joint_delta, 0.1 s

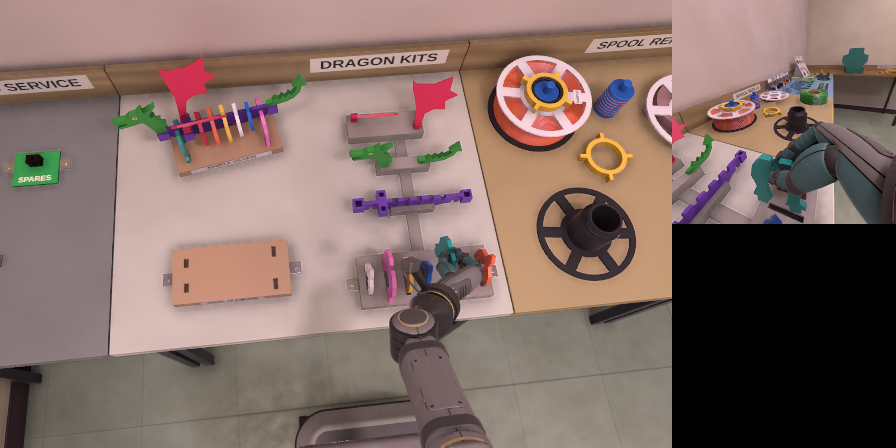R joints 3 -7 4 142 89 -37 2, 450 -102 152, 72 0 -69, 0 -100 1, 2, tips 13 31 104, 18 45 106, 3 47 105. Torso joints 503. Base. Camera 213 139 981, 35 -6 -93, -11 -99 3

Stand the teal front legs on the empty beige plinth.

R444475554457649418409498t502515495i499490496m500496498 B500500500
